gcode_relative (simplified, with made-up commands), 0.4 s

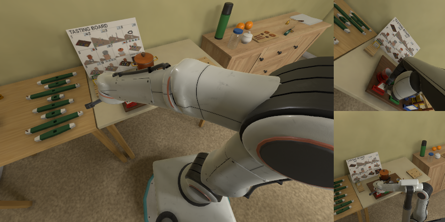R 491 267 93, 17 -15 -97, 97 20 14, 0, tips 22 58 176, 24 76 178, 9 64 89, -15 60 79, -31 59 72. Base. Camera 11 145 614, 57 -10 -82, -17 -99 0

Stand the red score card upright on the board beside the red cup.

G91 G1 X0.9 Y-0.2 Z2.6
